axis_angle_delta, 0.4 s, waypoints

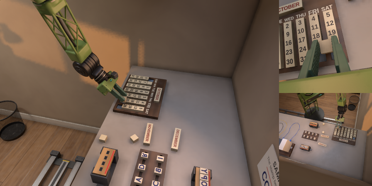R 850 8 63, 47 -53 -71, -75 -67 0, 25. Base. Camera 490 -624 702, 44 63 -64, 82 -57 0

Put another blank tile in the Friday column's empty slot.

position: 0.8 3.0 -0.9; rotation: 0.59 -0.44 -0.68 0.6; gripper: 1.4
base: 0.0 0.0 0.0
